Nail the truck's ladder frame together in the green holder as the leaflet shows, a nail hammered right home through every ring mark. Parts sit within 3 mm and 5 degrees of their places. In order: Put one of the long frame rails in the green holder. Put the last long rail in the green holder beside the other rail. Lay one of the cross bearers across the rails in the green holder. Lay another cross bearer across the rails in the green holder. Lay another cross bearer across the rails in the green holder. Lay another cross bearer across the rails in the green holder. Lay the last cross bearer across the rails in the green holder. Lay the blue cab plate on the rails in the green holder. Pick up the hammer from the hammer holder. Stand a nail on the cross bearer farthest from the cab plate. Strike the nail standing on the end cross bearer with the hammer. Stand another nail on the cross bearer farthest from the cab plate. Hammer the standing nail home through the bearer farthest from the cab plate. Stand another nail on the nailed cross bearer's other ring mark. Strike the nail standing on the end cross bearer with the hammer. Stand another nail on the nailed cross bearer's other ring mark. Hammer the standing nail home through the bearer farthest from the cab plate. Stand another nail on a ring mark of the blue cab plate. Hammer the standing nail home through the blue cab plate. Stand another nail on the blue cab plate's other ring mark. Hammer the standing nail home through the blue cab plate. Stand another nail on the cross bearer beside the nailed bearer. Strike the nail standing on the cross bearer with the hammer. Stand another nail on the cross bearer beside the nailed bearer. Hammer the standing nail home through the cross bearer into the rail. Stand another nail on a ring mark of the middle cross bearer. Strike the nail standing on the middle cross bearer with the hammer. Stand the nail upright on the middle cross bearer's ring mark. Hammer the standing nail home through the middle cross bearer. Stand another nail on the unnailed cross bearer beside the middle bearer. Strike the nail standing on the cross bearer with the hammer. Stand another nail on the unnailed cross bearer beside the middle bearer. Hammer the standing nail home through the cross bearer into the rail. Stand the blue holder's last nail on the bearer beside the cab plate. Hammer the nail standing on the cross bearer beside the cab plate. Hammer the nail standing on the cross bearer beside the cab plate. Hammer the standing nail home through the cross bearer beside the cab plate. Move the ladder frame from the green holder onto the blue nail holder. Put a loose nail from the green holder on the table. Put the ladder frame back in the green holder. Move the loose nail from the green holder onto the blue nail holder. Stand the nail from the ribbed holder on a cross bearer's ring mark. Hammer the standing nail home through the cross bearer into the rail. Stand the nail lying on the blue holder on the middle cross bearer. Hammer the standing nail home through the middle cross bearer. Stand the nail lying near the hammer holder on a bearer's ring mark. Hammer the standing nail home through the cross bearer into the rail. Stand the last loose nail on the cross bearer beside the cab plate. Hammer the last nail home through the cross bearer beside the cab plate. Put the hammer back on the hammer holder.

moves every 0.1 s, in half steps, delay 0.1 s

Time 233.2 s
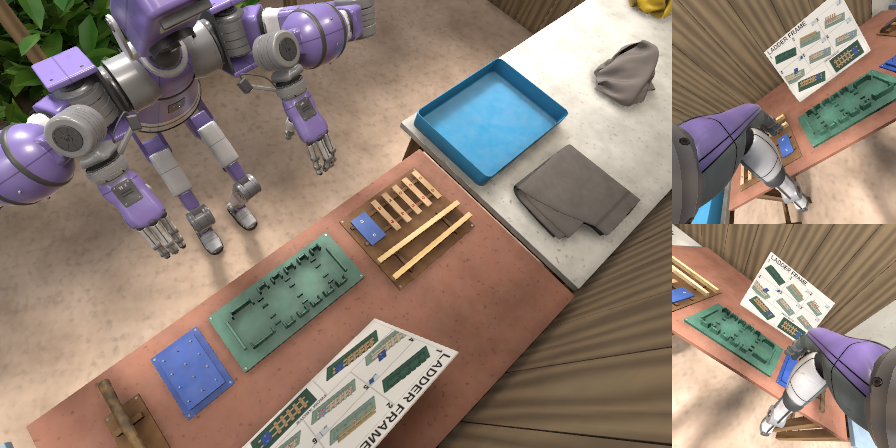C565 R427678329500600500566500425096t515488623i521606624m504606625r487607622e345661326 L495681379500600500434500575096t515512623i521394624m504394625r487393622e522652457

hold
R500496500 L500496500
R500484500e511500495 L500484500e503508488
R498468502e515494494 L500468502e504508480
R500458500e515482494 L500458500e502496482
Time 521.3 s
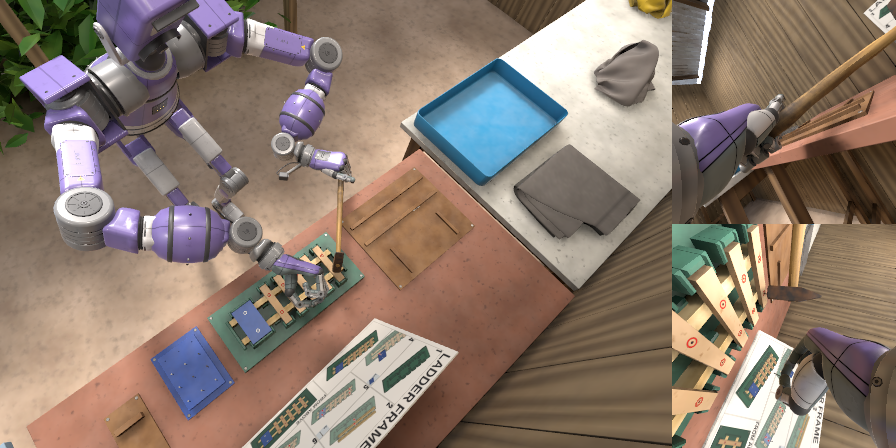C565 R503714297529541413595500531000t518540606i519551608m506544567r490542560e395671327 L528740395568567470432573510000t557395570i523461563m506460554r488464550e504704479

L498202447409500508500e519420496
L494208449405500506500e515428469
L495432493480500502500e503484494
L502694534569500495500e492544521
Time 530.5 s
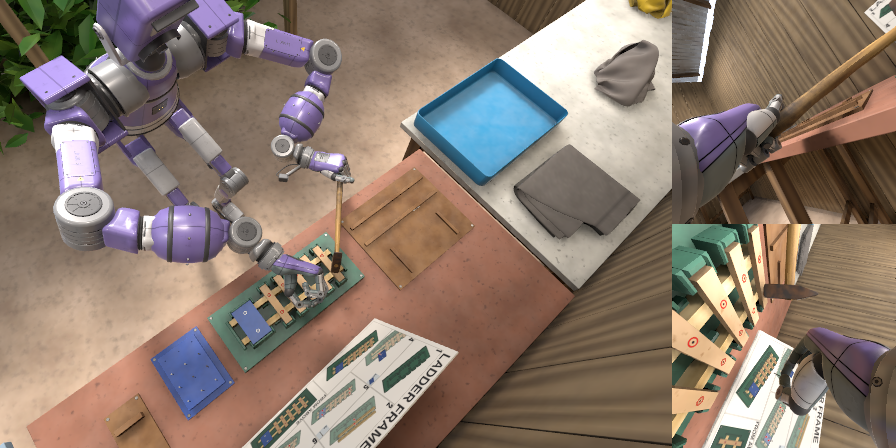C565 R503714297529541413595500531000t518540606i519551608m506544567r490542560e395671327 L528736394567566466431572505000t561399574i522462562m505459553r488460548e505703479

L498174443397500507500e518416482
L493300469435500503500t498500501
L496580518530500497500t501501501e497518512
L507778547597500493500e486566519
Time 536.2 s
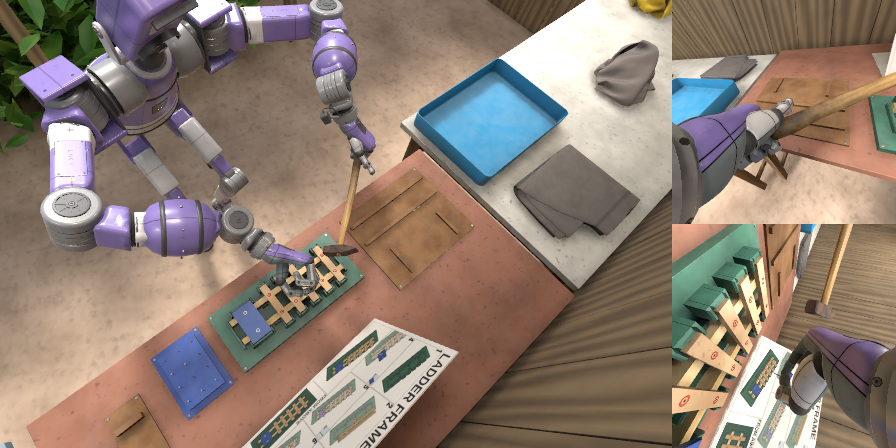C565 R498714303529541413595500531000t518540606i519551608m506544567r490542560e391670326 L527721397472592472405478524000t564403579i522462562m505459552r488459547e506683491

L505498507506512551500
L503502506507512549500
L501502506507512545500
L501500506504510535500
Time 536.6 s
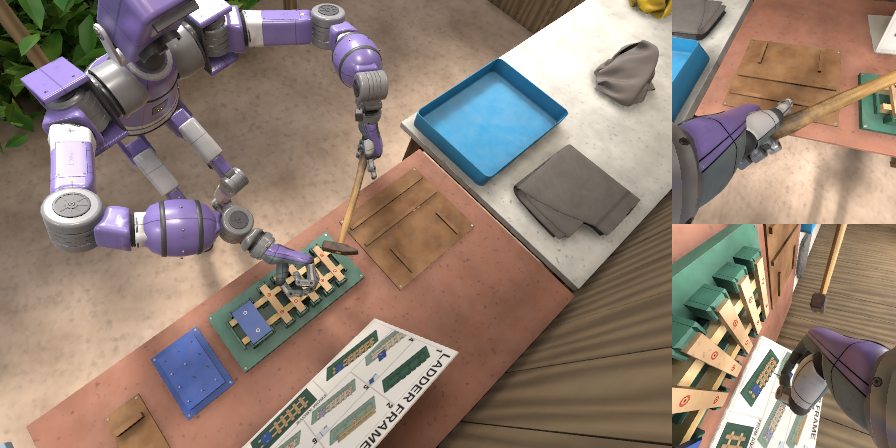C565 R498714303529541413595500531000t518540606i519551608m506544567r490542560e391669326 L526720399438576483423444529000t564403579i522462563m505459552r488459547e507684482

L502500504501508524500
L500500502499504512500
hold
L500498500496500502500
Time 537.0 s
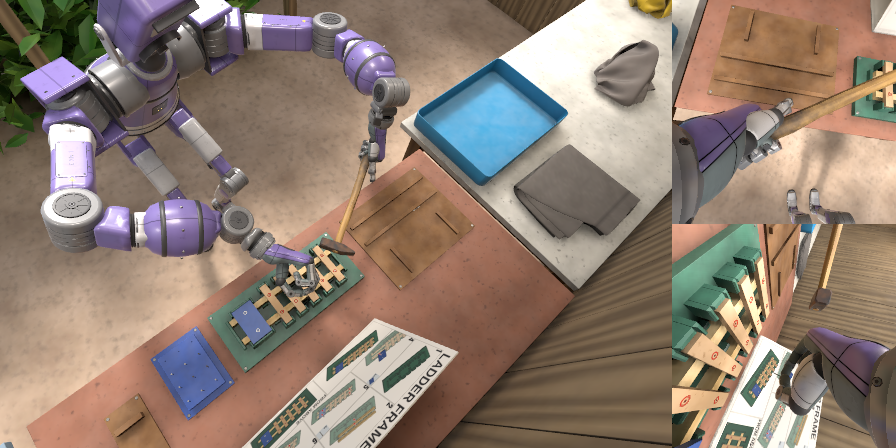C565 R498714303529541413595500531000t518540606i519551608m506544567r490542560e391669326 L526720400426567489434432530000t564403578i522462563m505459552r488459547e508684478

hold
hold
L500500500
hold
L500502500
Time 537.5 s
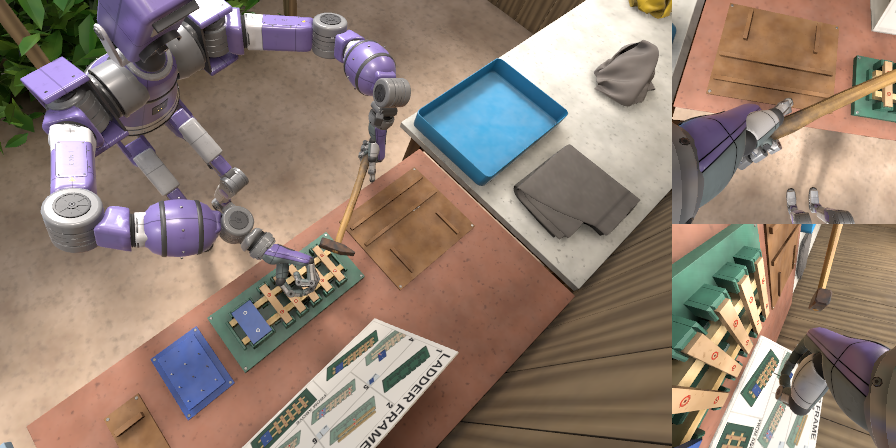C565 R498714303529541413595500531000t518540606i519551608m506544567r490542560e391669326 L526720400426566489434431530000t564403578i522462563m505459552r488459547e508684478

L502502500
hold
hold
hold
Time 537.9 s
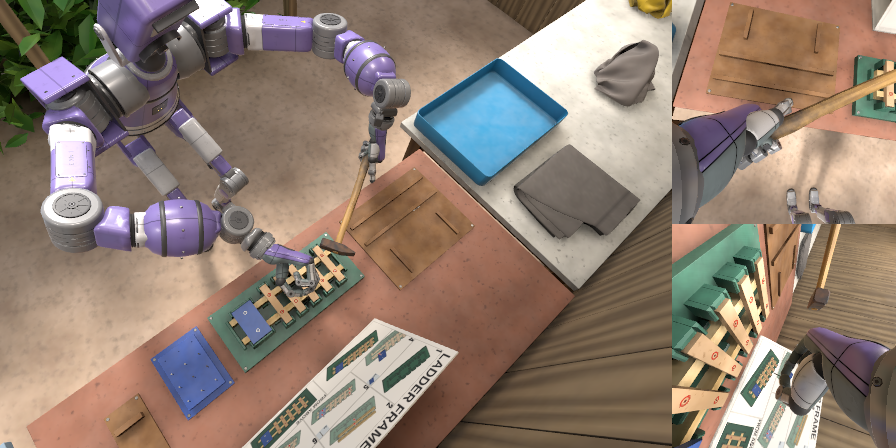C565 R498714303529541413595500531000t518540606i519551608m506544567r490542560e391669326 L526721400426566489434431530000t564403578i522462563m505459552r488459547e508684478

R502504518496494498500 L508512499497498494500
R504508539492486495500 L518526498499496490500
R506510557489478491500 L520528498501496490500
R509512567485474488500 L517522496501498492500
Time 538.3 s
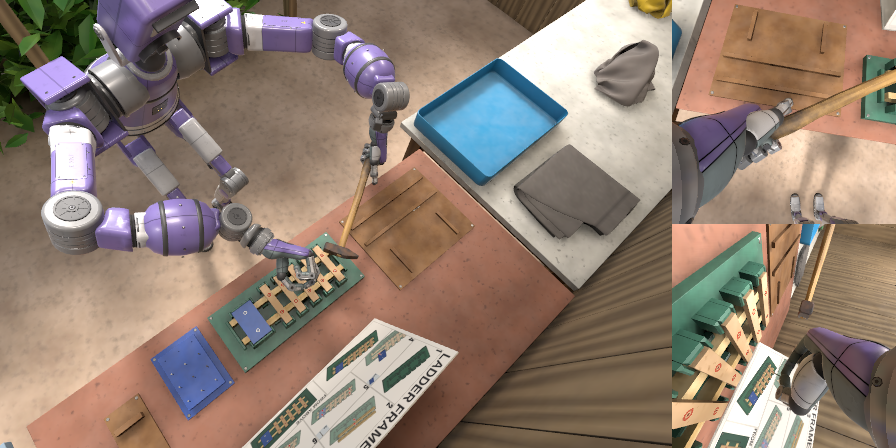C565 R499715311538535415591498540000t518540606i519551608m506544567r490542560e390673325 L529725400430571489429435527000t564403578i522462563m505459552r488459547e508685477

R508514571485472488500e494534495 L508512499499498494500
R510514572485472488500e498530498
R511516568485474488500t500502499 L500498500
R511518564487476491500i500497499
